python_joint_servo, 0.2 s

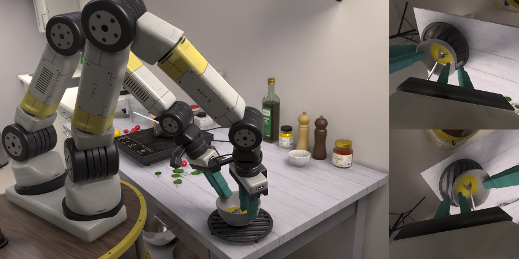R joints 113 17 49 123 -1 39 -34, 277 -516 82, 24 13 -96, 51 82 24, 24. L joints -79 41 -13 107 -12 16 60, 329 -409 82, 28 -36 -89, 39 89 -24, 24. Camera -419 -898 577, 75 58 -32, 60 -80 -6
right.servo_j([1.978, 0.293, 0.861, 2.139, -0.009, 0.679, -0.594])
right.gripper.move(0.024)
left.servo_j([-1.385, 0.711, -0.219, 1.865, -0.208, 0.275, 1.046])
left.gripper.move(0.024)

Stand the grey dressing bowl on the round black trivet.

right.servo_j([1.941, 0.207, 0.774, 2.100, 0.105, 0.777, -0.713])
right.gripper.move(0.059)
left.servo_j([-1.393, 0.638, -0.220, 1.893, -0.210, 0.322, 1.040])
left.gripper.move(0.060)
